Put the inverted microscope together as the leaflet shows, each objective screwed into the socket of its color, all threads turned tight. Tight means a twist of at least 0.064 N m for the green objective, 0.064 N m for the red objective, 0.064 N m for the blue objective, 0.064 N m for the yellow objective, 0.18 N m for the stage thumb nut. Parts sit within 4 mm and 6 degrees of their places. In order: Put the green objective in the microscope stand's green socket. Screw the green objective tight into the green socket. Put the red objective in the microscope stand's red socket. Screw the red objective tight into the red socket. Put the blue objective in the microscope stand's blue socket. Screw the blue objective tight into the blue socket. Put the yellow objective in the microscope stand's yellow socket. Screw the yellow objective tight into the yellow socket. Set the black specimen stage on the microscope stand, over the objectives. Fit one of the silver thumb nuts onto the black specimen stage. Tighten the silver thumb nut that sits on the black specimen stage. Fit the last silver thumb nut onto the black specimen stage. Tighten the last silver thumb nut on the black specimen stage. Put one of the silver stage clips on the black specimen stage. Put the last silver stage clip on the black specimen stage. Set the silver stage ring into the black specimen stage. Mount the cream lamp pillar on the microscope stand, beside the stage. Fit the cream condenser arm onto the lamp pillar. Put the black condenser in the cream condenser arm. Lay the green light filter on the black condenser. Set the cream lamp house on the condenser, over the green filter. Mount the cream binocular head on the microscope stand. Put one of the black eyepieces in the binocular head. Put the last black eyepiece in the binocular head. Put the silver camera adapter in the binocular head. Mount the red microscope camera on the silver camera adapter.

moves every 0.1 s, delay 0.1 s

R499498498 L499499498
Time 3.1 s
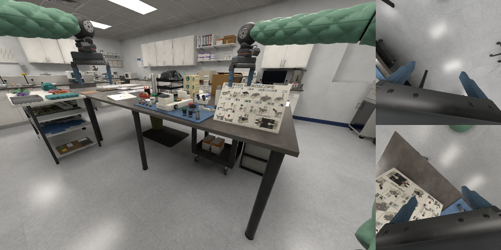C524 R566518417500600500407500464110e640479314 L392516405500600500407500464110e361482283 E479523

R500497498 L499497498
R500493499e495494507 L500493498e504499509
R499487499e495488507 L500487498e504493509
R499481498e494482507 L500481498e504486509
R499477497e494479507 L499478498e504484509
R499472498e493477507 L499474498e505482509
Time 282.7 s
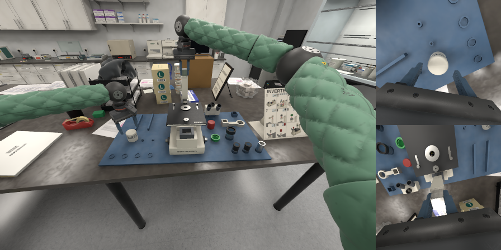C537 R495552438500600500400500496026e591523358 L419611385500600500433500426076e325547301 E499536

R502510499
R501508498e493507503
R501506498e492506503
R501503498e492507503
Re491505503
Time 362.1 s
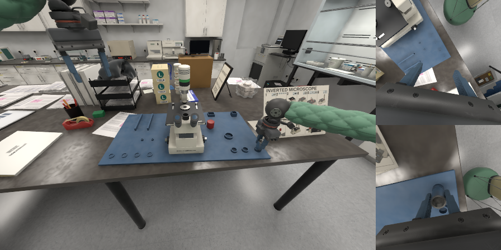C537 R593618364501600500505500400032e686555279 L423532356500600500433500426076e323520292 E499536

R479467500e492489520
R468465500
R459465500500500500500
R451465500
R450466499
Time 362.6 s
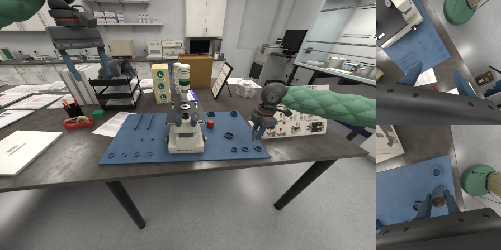C537 R578601365501600500505500400032e679548293 L423531356500600500433500426076e323520292 E499536

R449465500e472482546
R448465500e469479546
R448465500e465479546
R450467499e465481542
R449466500e463480541
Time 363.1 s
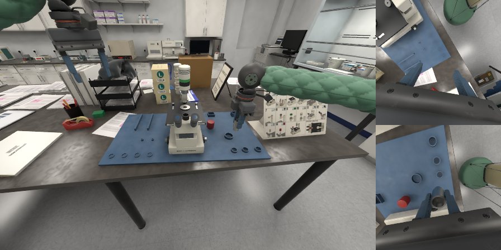C537 R551584365501600500504500400032e663538316 L423532356500600500433500426076e323520292 E499536

R450466500e460480539
R450466500e458479537
R450465499e456479535
R450469499e454480533
R450476500e455483530
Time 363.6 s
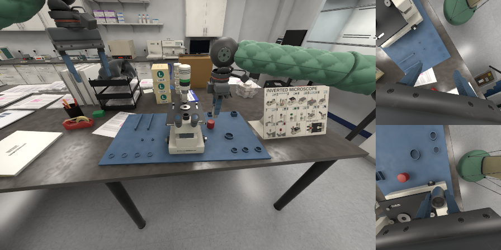C537 R526568366501600500505500400032e646528331 L423532356500600500433500426076e323520292 E499536

R450485500e454488529
R455495500e457495526
R464502500e467499520
R474506499
R485505499
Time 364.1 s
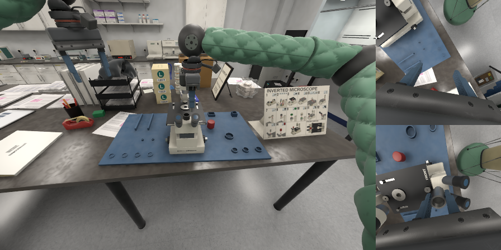C537 R502562366501600500505500400032e625520344 L423532356500600500433500426076e324520292 E499536

hold
R500499498
hold
hold
hold
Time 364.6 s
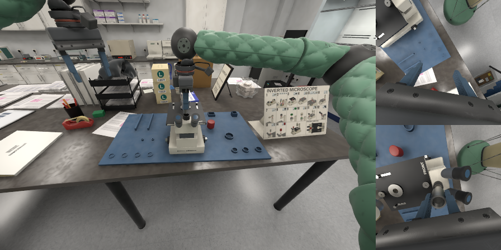C537 R497564366500600500505500400032e621521346 L423532355500600500433500426076e324520292 E499536

hold
R503499499
hold
hold
hold
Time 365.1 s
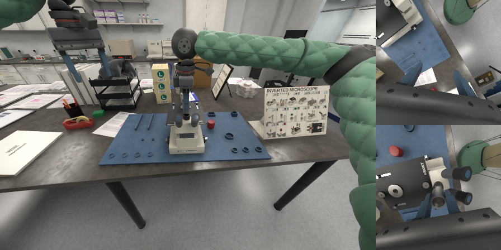C537 R498564366500600500505500400032e622521346 L423532356500600500433500426076e324520292 E499536

hold
R501499499
R502500499
R502502499
R501504498500500501500
R501506498
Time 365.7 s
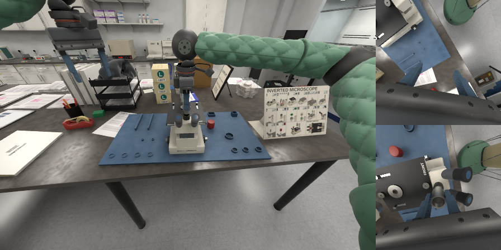C537 R498565366500600500505500400032e622521346 L423532356500600500433500426076e324520292 E499536

R501508499
R501510499
R501510499
R501507499
R501504499
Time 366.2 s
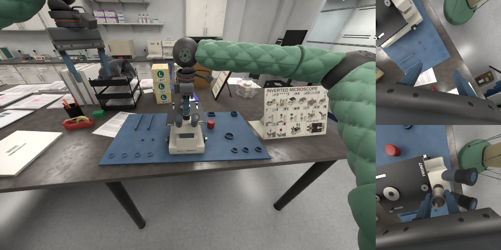C537 R498570366500600500505500400032e622524347 L423532356500600500433500426076e324520292 E499536

R501502498
hold
hold
hold
R501500499500500500521
hold
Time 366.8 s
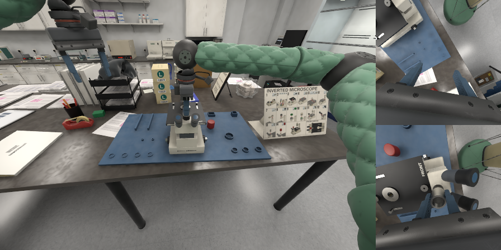C537 R498571366500600500505500400032e622525347 L423532356500600500433500426076e324520292 E499536

hold
hold
R501496499
R501493499
R502487499
